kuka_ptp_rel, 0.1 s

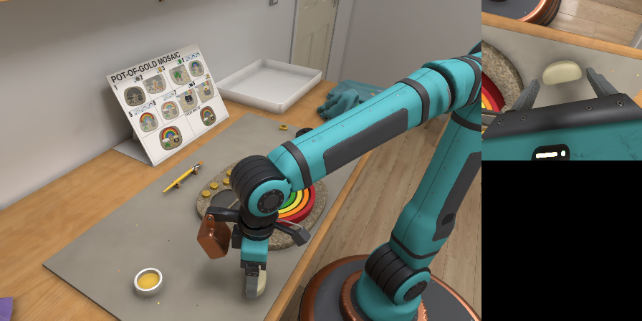R joints -73 -11 120 0 71 30, 201 447 51, -1 0 -100, -67 74 0, 92. Camera -124 783 645, 61 -55 -57, -65 -76 2

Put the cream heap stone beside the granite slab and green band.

PTP_REL {A1 -0.12, A2 0.16, A3 0.45, A4 0.00, A5 -0.61, A6 0.12}
